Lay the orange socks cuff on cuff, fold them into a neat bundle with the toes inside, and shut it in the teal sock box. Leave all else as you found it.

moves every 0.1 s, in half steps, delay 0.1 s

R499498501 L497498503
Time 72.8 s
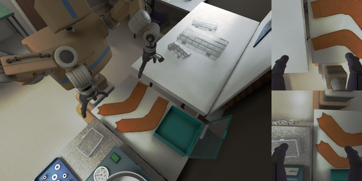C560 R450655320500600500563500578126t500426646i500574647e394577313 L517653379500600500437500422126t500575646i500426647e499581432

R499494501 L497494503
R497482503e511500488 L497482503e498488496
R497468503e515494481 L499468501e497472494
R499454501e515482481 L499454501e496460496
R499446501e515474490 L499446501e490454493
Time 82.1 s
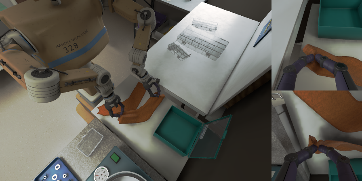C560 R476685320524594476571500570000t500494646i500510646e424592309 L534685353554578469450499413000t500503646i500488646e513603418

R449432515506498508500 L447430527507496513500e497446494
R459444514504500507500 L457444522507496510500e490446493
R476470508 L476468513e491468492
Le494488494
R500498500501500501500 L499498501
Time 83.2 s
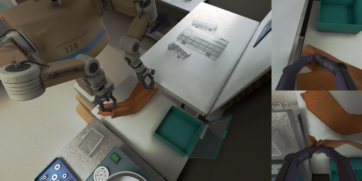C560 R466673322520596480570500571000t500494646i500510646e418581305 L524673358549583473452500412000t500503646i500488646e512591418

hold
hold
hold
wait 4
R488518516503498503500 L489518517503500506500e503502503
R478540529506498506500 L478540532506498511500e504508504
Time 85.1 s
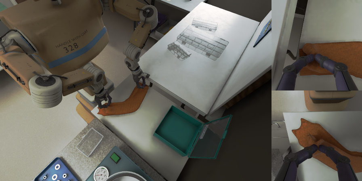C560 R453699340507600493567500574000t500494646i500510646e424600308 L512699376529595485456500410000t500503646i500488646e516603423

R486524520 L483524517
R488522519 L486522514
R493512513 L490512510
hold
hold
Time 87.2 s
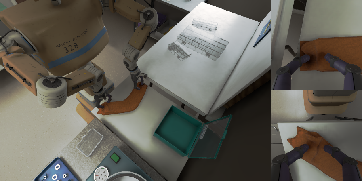C560 R451702344507600494567500574039t500471646i500526646e425603310 L508701380527595487457500410039t500529646i500474646e517605424

R496438502i500499500e497450494 L502422507503496508500e504428510
R492442500t500502500 L508434524504494510500t500499500e510440524
R489444500 L515446542506492511500i500501500
R483448500 L524462565506490517500
R479450499 L531474583507488518500
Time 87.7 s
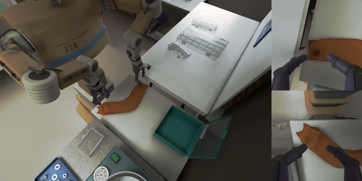C560 R449687344507600494567500574043t500470646i500529646e423591308 L510684384520597490461499408043t500530646i500470646e520590430

R477450498e481452490 L534478591506488520500
R477452498e482444496 L534480591506488520500
R476452499e482448499 L533480590509488520500
R474450498 L534480591509488520500
R474452498 L534480591509488520500e500486583
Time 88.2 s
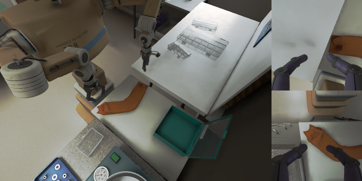C560 R444675344507600494567500574043t500470646i500529646e419579307 L519679407504600497471498404043t500530646i500471646e527587456

R477456498 L530482584507488518500e494480569
R484470496 L518488553e494486535
L505494518502498504500
hold
hold
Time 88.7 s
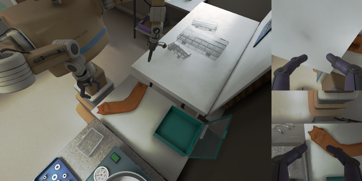C560 R440666343507600494567500574043t500470646i500529646e414572305 L525676424491600501479499402042t500530646i500471646e527584472

L497498500501500499500
hold
R496498502
R496498502
R496498502
hold
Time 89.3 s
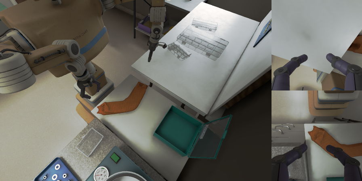C560 R440666343506600494567500574043t500470646i500529646e414572306 L525676424491600502479500402042t500530646i500471646e527584471

hold
B499500499
B495499489
B488499471
B480498455
B477498449
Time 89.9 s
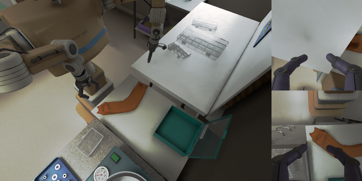C560 R436666343506600494569501572043t500470646i500529646e409572307 L524676420491600502475500403042t500530646i500471646e527584468

B478498452
B485499467
B493499483
B499500489
B500500481
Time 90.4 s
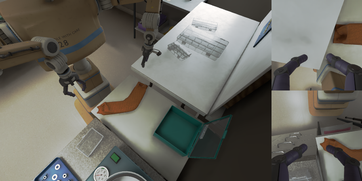C560 R418666345506600493579500562043t500470646i500529646e387572313 L516675410492600503462500407042t500530646i500471646e526584456

L496496502 B500500467
B500499454
B499499442
B499500434
B499500427
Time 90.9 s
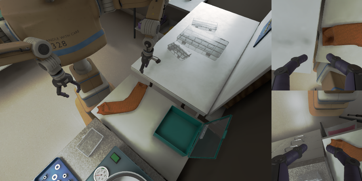C560 R408666343504600492586500551043t500470646i500529646e372572315 L514676394492600504450500413042t500530646i500471646e530584439

B499499422
B498499421
B498499420
B499499426
B499500429
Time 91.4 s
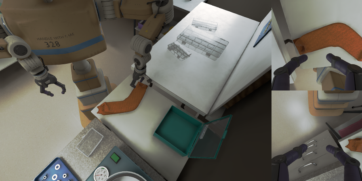C560 R387666343502600491597500526043t500470646i500529646e344572326 L502676364494600506429500430042t500530646i500471646e529584403

B499500437
B499500447
B499499459
B500499471
B500500485
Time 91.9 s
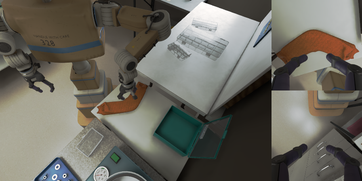C560 R370666348500600491600500504043t500470646i500529646e326572340 L487676344495600507415500447042t500530646i500471646e523584376

hold
hold
hold
hold
L496502502
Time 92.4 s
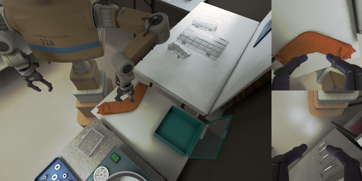C560 R369666349500600491600500502043t500470646i500529646e323572342 L485676341495600507414500449042t500530646i500471646e521584372

L496534504
L493568507500502500500
L493584510500504500500
L493584507
L494576506
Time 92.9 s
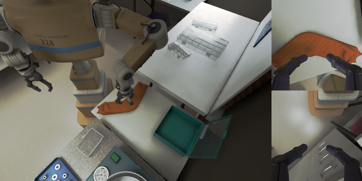C560 R368666349500600491600500502043t500470646i500529646e323572342 L485688342495600508413500450042t500530646i500471646e520591370

L496566504
L497552503499500499500
L499540501
L497526503
L497518503
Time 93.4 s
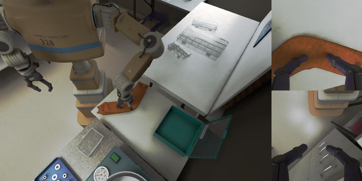C560 R368666349500600491600500502043t500470646i500529646e323572342 L484704343496600508413501451042t500530646i500471646e518601366

L500508503
hold
hold
L499502501t500496499i500506499
Lt500492501i500509501
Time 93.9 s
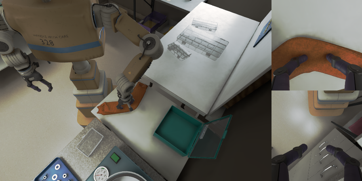C560 R368666349500600491600500502043t500470646i500529646e324572342 L484706343496600508413500451042t500530646i500471646e517602366

Lt500484500i500527496
Lt500483499i500526495
Lt500481497
Lt500483496
Lt500486496
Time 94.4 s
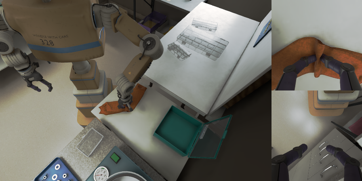C560 R368666349500600491600500502043t500470646i500529646e323572342 L484707342496600507413500451004t500513645i500493644e517602366

hold
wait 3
L509474508497500497500
L516446512494500494500e519462518
L521428512491498495500e526454528
L523424514490498493500e529452533
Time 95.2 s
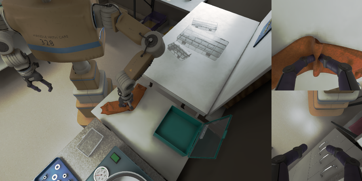C560 R368666349500600491600500502043t500470646i500529646e323572342 L486702343497600505413500451003t500510646i500491644e520599368

L530422515490498493500
L536420518490498493500
L540420519490496493500
L540418519490496493500
L540420519491498492500
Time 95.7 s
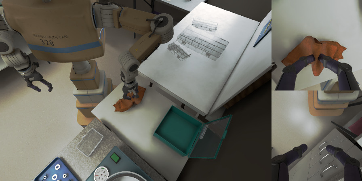C560 R368666349500600491600500502043t500470646i500529646e323572342 L495682347502600495414499449003t500510646i500491644e529588381

L540420519491498492500
L540420519491498492500e518468556
L537424519493498493500e514472552
L523450514496498496500e506482531
hold
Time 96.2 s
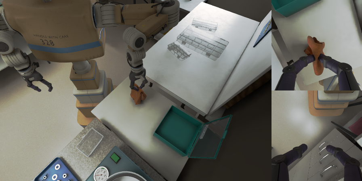C560 R368666349500600491600500502043t500470646i500529646e323572342 L506662351508599486415500447003t500510646i500490645e535582397

hold
L497498500
hold
hold
hold
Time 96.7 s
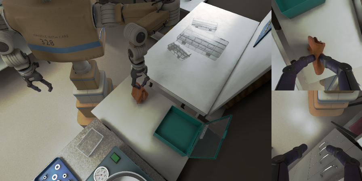C560 R368666349500600491600500502043t500470646i500529646e323572342 L507660351509599486415500447003t500510646i500490645e535581398

L496496502
hold
hold
hold
hold
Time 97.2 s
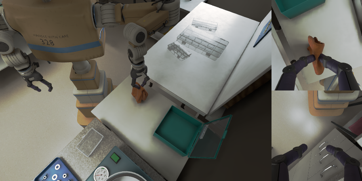C560 R368666349500600491600500502043t500470646i500529646e323572342 L507660351509599486415500447003t500510646i500490645e535581398

hold
hold
hold
hold
hold
